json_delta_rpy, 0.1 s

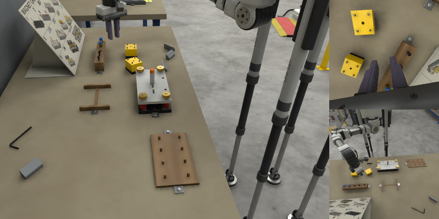R 750 -107 140, 0 1 -100, 79 61 0, 22. Base. Camera 689 1062 608, -10 -81 -58, -99 11 2

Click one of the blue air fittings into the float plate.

{"arm": {"position": {"x": 14.0, "y": -25.3, "z": -2.0}}}
